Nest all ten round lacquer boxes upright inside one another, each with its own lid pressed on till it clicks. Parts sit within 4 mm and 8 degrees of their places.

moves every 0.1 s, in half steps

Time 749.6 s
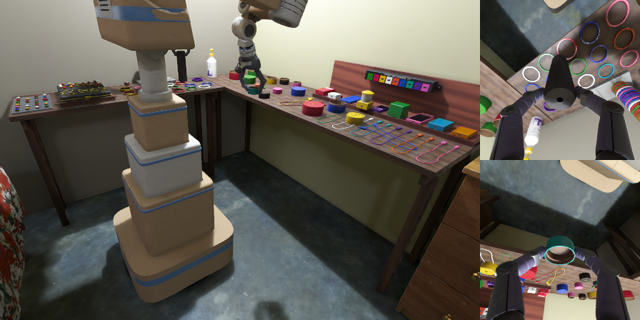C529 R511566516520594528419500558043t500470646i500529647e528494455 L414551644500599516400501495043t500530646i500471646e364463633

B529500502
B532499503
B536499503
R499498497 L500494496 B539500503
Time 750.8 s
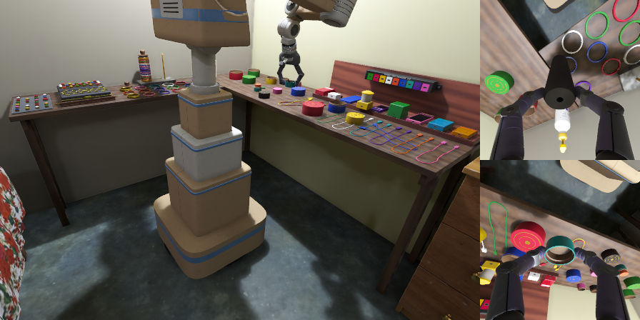C529 R556566550519594528417500555043t500470646i500529647e573494489 L454551675500599516400501492043t500530646i500471646e403463662

B541500503
B539500503
B537500503
B533500503
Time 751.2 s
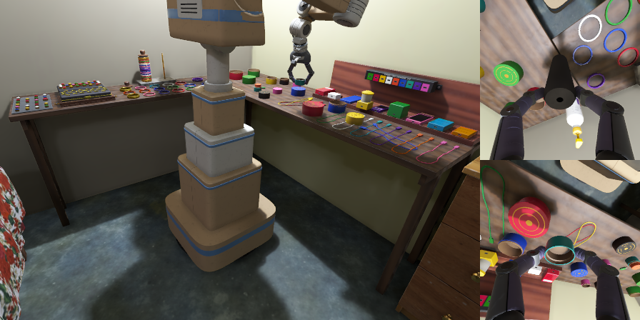C529 R569566561518594529416500554043t500470646i500529647e587494501 L466551685499599516400501491043t500530646i500471646e416463672

B529500503
B525500502
B520500502
B515500502
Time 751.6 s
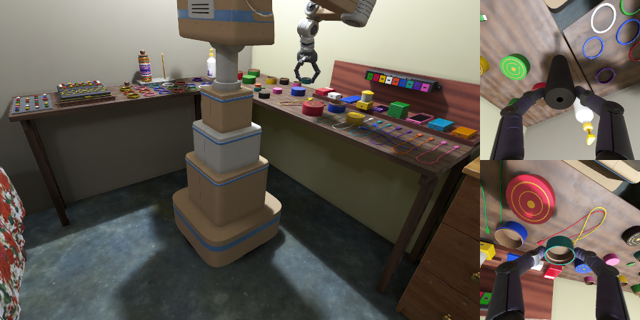C529 R577566568518594529416500554043t500470646i500529647e596494509 L473551691499599516400501490043t500530646i500471646e424463678

B511500501
B506500500
hold
hold
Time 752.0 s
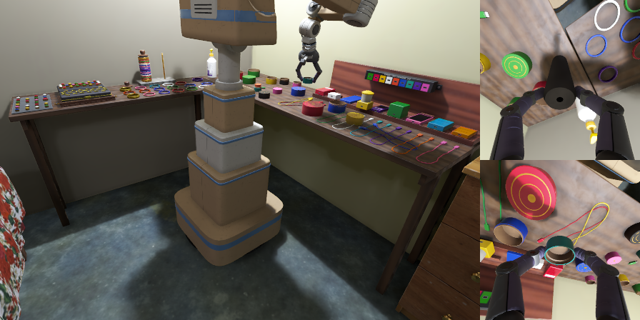C529 R578566570518594529416500554043t500470646i500529647e599494511 L474551692499599516400501490043t500530646i500471646e426463680

L489496498
L480498502500498500500
L465498504500494500500
L447498506500492500500
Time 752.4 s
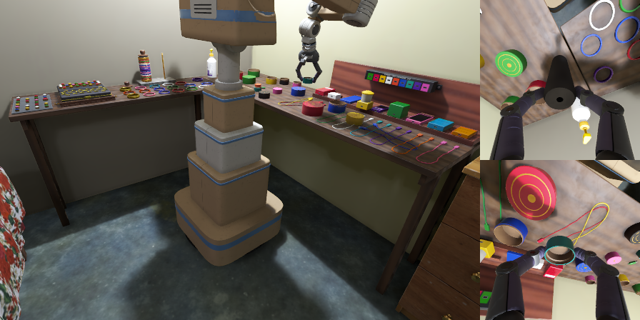C529 R578566570518594529416500554043t500470646i500529647e599494511 L468551693499599515401501487043t500530646i500471646e421464679

L432500508500492500500
L427500509502492501500
L445498506502494501500
L467498504499496502500
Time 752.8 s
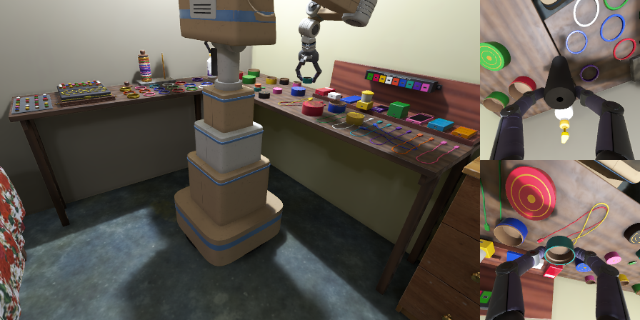C529 R578566570518594529416500554043t500470646i500529647e599494511 L455552695498599515402501482043t500530646i500471646e409469673

L480496502499496502500
L481498500502496501500
L479498499
L477498500500498500500
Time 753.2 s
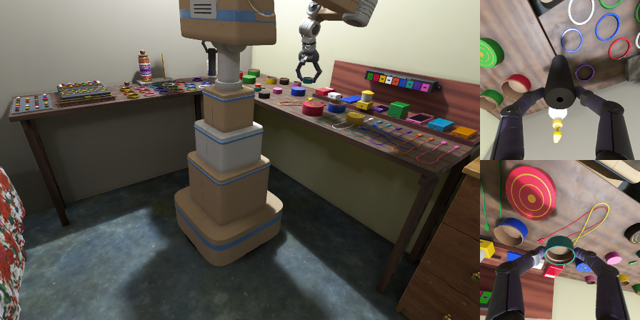C529 R578566570518594529416500554043t500470646i500529647e599494511 L451552696497599515402500480043t500530646i500471646e405471671

L478496501500498500500
L473496502500496500500e485502491
Re500498500 L450498505500492500500e470494477
L427500509502490501500e456492469
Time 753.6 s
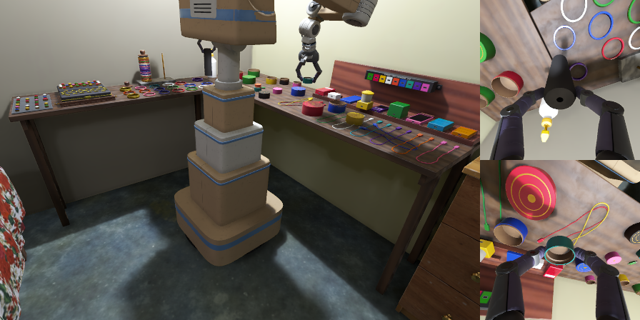C529 R578566570518594529416500554043t500470646i500529647e599494511 L442553698497599515403500476043t500530646i500471646e400471667

Re501500503 L413500513502490501500e454488460
L416500515500490500500e460482462
L417502517499488502500e472478469
L421504522502488501500e480476476
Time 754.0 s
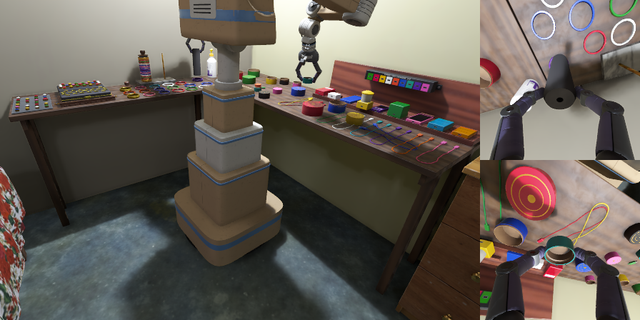C529 R578566570518594529416500554043t500470646i500529647e599493511 L423554702495599514405500468043t500530646i500471646e391468659

L423504523502488501500e485480482
L424504524502488501500
L433506522502488501500
L440510518500490500500
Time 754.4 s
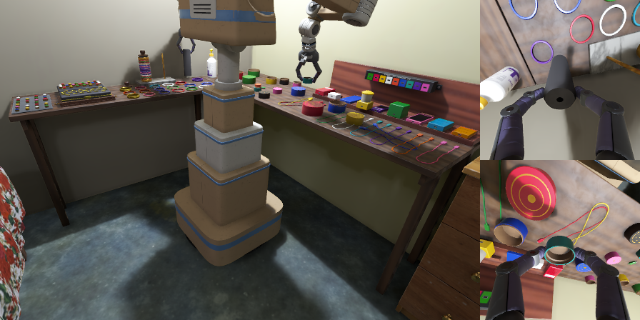C529 R578566570518594529416500554043t500470646i500529647e599494511 L407556708494599514409500459043t500530646i500471646e388464655

L460516511
L475522506502498501500
L487518502
L495512497
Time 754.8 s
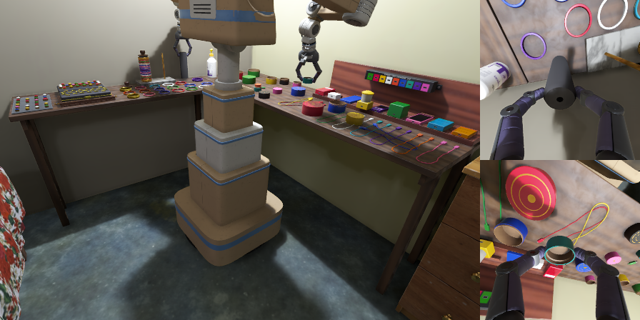C529 R578566570518594529416500554043t500470646i500529647e599494510 L402561709493599514409500458043t500530646i500471646e389465656

L499510497
L501508498
L500506496
L500504496
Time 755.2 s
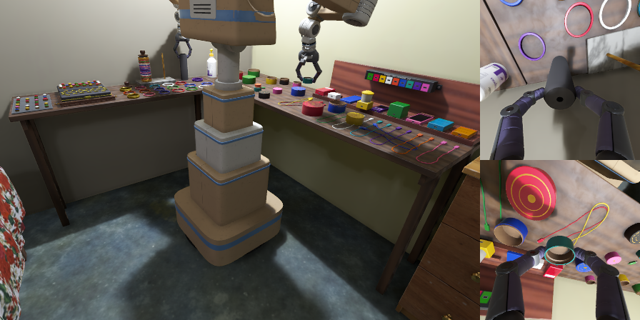C529 R578566570518594529416500554043t500470646i500529647e599494511 L402564709493599514409500458043t500530646i500471646e389465657

hold
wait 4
L501496498
hold
L501496498
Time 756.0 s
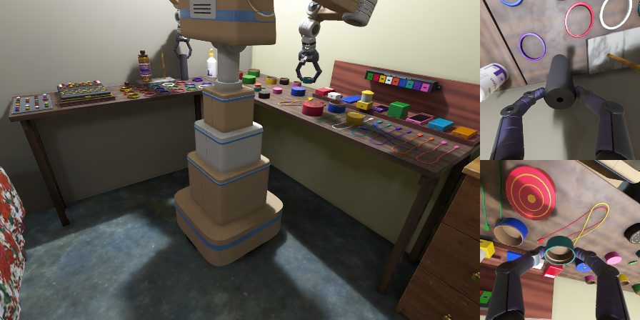C529 R578566570518594529416500554043t500470646i500529647e599494511 L403564709493599514409500458043t500530646i500471646e389466657

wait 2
Lt500481495i500529489
L499498497t500491498i500515496
Lt500501500i500500501
R499498502501502505500 Lt500502500i500498500
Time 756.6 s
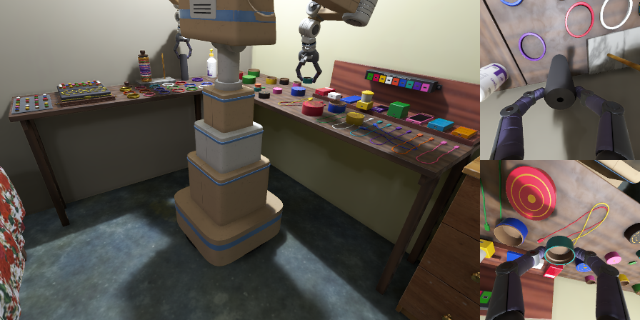C529 R578566570518594529416500554043t500470646i500529647e599494511 L403564709493599514409500458044t500531646i500470646e389466657

R497498505501506510500e505492496 Lt500504500i500496500
R495498509502512515500e508482495 Lt500510500i500489500
R496498514503514523500e508480491 Lt500510500
R495498516504516528500e507484485 L501486494t500506500i500493500
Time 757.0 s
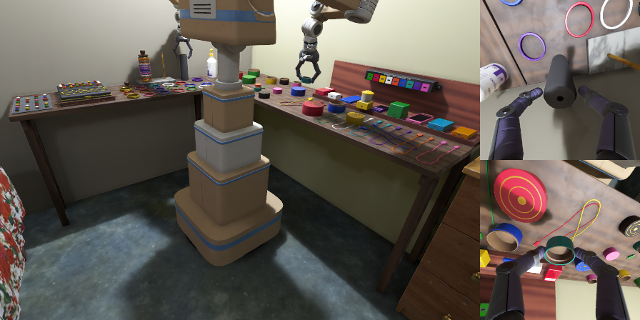C529 R577566572509595529421489560043t500470646i500529647e600491509 L403564709493599514409500458062t500540646i500462647e389466657

R495496516504518528500e504492486 L505474489
R494496517504518528500e501502487 L509462477
R494498517506518529500e499508486 L516456463
R494498517506516529500 L527464439
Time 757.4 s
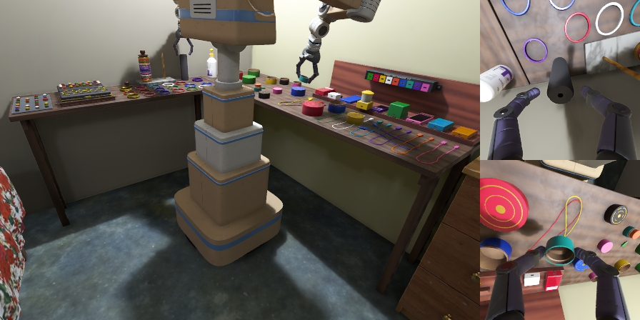C529 R576566577492595531434472570043t500470646i500529647e601490506 L405557705493599514409500458066t500542646i500459646e386463653

R494498517504516528500 L539478423
R494498517504518528500 L558492428498502499500e494502491
R494498517505518526500e495522490 L574504444498506499500e507512516
R494498517506518529500 L588510462498516499500
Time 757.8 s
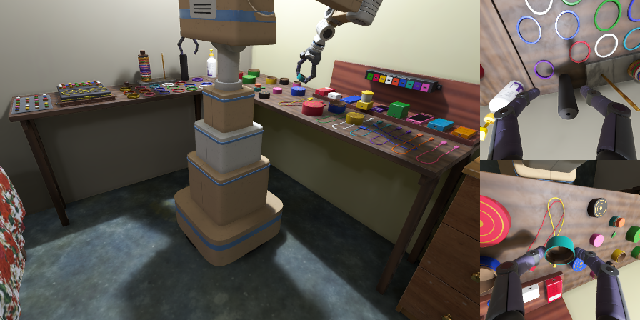C529 R574566581477590536452457576043t500470646i500529647e600494504 L417555691494599515408500460066t500542646i500459646e385463650

R495500516504518528500 L592510479500524500500
R494500517504518528500 L598512489500528500500
R492500516506518529500 L598512492501528498500
R492498516506518529500 L596512493501528498500
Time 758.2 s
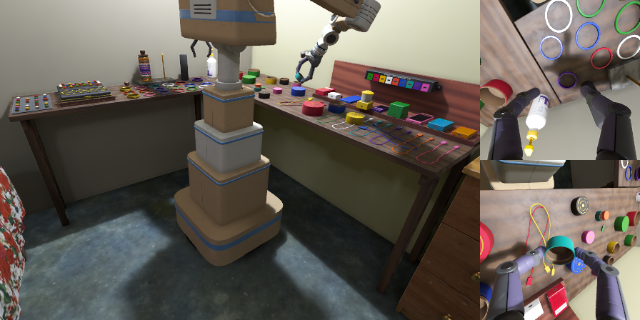C529 R572566586463583543473446580043t500470646i500529647e598498503 L438559688496599516402500479066t500542646i500459646e395468663

R492498516504518528500 L594510492500528500500
R492498516505518526500 L596510493500528500500
R492500516506518529500 L597512494500530500500
R491500515504516528500 L595510490501528498500
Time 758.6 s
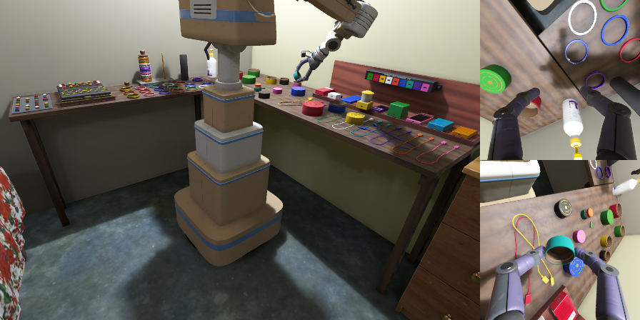C529 R570566590453572551497441581043t500470646i500529647e596502502 L460562687500599516400499501066t500542646i500459646e411474674

R492500516505518526500 L594508484501528498500e582516534
R492500516504518528500 L587506476497526493500e565512523
R492500516504518528500 L578504468494522487500
R490500517506518529500 L572502462491520480500
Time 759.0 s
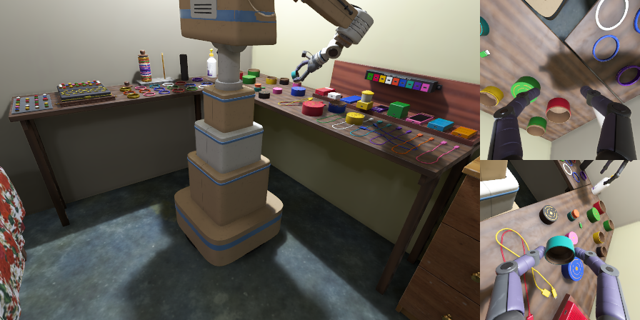C529 R569567595446560559520441578043t500470646i500529647e594507502 L480564682508599514402505520066t500542646i500459646e425477679

R491498515505518526500 L564500460486520477500
R491500515504518528500 L565500455484520476500
R492500516504518528500 L564498457484518476500
R491500518506518529500 L564498457483518474500
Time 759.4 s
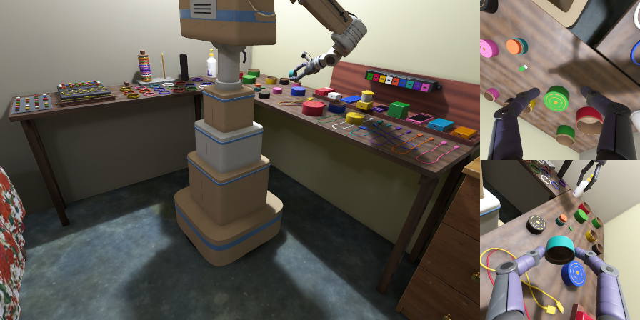C529 R567567599443546568543446572043t500470646i500529647e590513502 L495565673525597501408523532066t500542646i500459646e427480680

R490500517506518529500 L564498457483518474500
R490500517504518528500 L564500457485518475500
R492500516504518528500 L564500457484518476500
R491500515504518528500 L563500458484518476500
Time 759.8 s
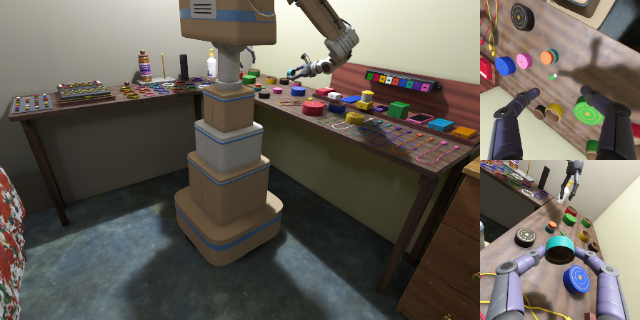C529 R565567604445531577563455563043t500470646i500529647e584519502 L509565664541590485419544540066t500542646i500459646e430483680

R491500515504518528500 L565500455485520475500e525518501
R490498517505518526500 L561498453485518475500
R490498517504518528500 L560498455484518476500
R490500517504518528500 L556498454484518476500
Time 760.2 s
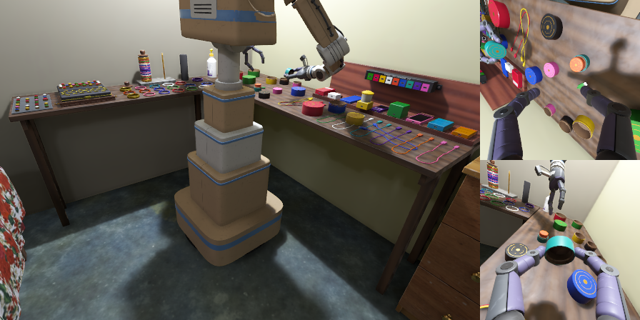C529 R563567608450518585579469553043t500470646i500529647e578525502 L524565654553578468435562544066t500542646i500459646e436488680

R490500517504520528500 L553496455484518476500
R490500517504518528500 L550496456484518476500
R491498515505518526500 L551496454485518475500
R492498514504516524500 L550496453485518475500
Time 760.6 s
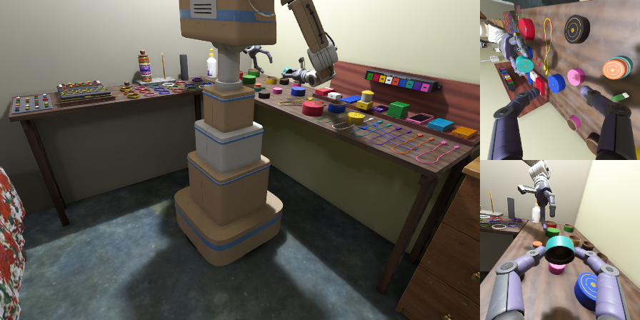C529 R561567613460506591590486541043t500470646i500529647e570531503 L536564644560563451454577544066t500542646i500459646e443495678

R491498511502514520500 L550496453484518476500
R493498508503510514500 L551496454486518477500
R495498504502506508500 L549496455486516477500
L544496459486514480500
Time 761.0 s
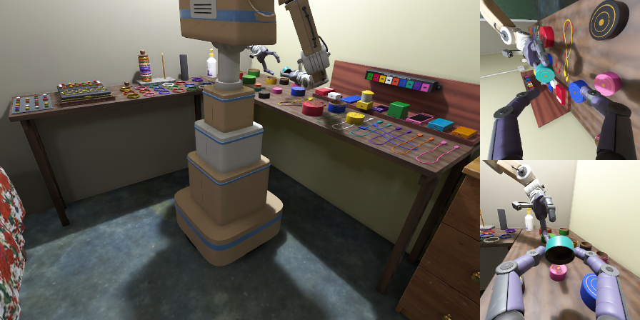C529 R560567615467500594594496533043t500470646i500529647e564534504 L547564634562546436475589539066t500542646i500459646e453502674

L538496465488514481500
L530496469490510485500
L523496477495508490500
L517496484495506492500
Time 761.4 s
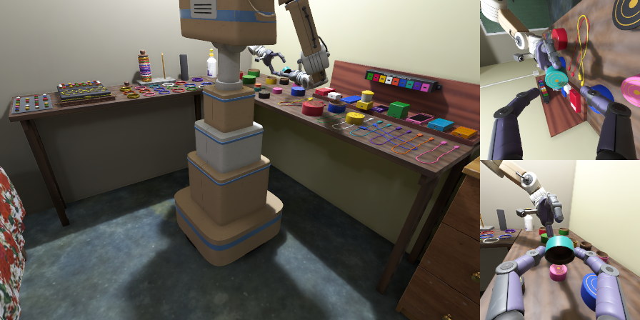C529 R560567615467500594594496533043t500470646i500529647e564534504 L555563627561534428489593534066t500542646i500459646e462507670

L512496488496504495500
hold
hold
hold
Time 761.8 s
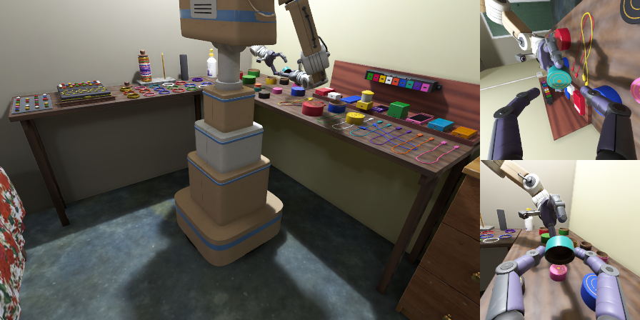C529 R560567615467500594594496533043t500470646i500529647e564534504 L556563626560531426491594532066t500542646i500459646e465508669

hold
hold
R500496500 L497498498
hold
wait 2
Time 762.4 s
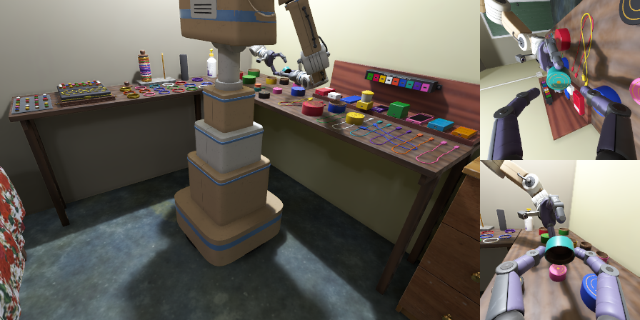C529 R560567615467500594594496533043t500470646i500529647e564534504 L556563626560531426491594532066t500542646i500459646e465508669

L501500487t500498500i500503500
L506504475t500491499i500513499
L507506469t500497500i500505500
L508506472t500489499i500516498
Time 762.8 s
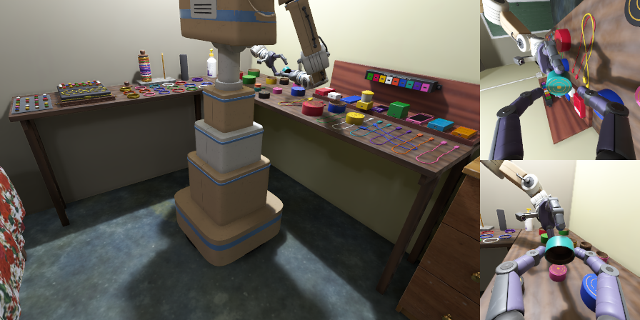C529 R560567615467500594594496533043t500470646i500529647e564534504 L557564622560531426491594532053t500536646i500467646e466509667

L507506476t500501500i500497500
L505504484
L503502488i500492501
L501498491i500496501
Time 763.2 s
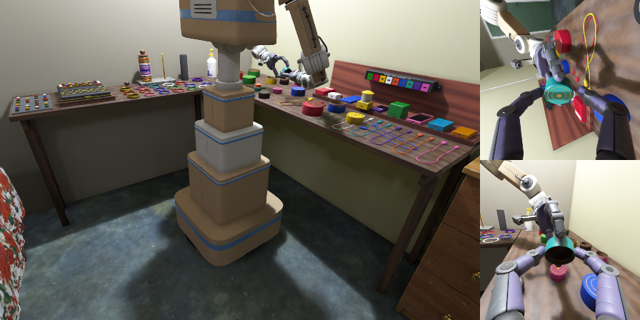C529 R560567615467500594594496533043t500470646i500529647e564534504 L559566618560531426491594532055t500536646i500465646e467511666

hold
hold
Li500501500
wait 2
L500496500t500488501i500512500
hold
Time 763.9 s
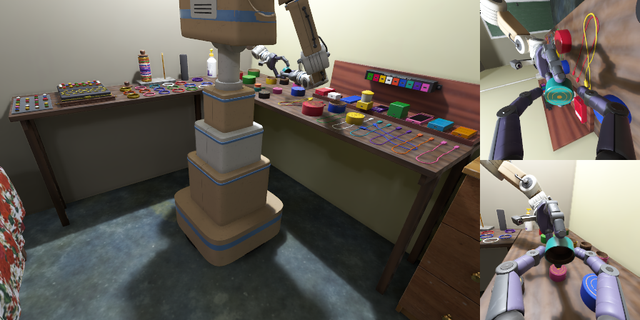C529 R560567615467500594594496533043t500470646i500529647e564534504 L559566618560531426491594532053t500535646i500465647e467511666

Lt500488500i500512500
Lt500498499i500503499
Lt500497498i500506498
hold
hold
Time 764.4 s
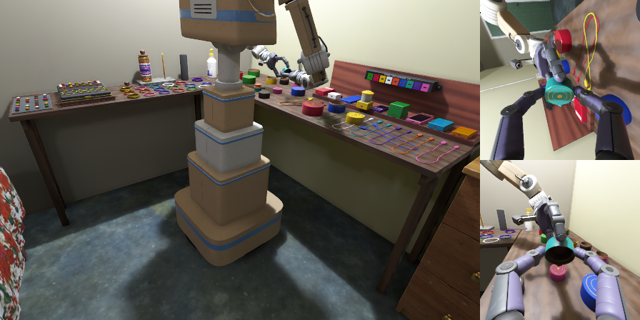C529 R560567615467500594594496533043t500470646i500529647e564534504 L559566618560531426491594532043t500530646i500470647e467511666

hold
Rt500503500i500495499
Rt500501500i500498500
Rt500499500i500501500
Rt500497500i500503500
Rt500495500i500505500
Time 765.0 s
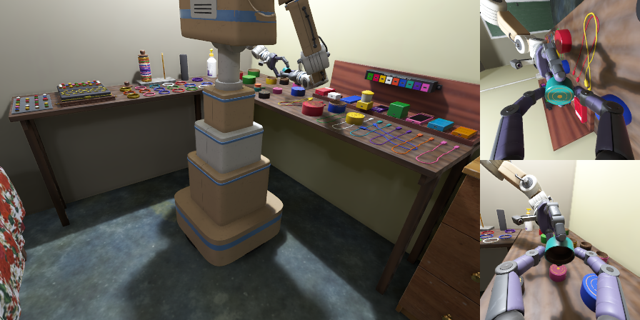C529 R560567615467500594594496533046t500468646i500531647e564534504 L559566618560531426491594532043t500530646i500470647e467511666

Rt500484500i500517500
Rt500480500i500522500
Ri500518500
Ri500509499
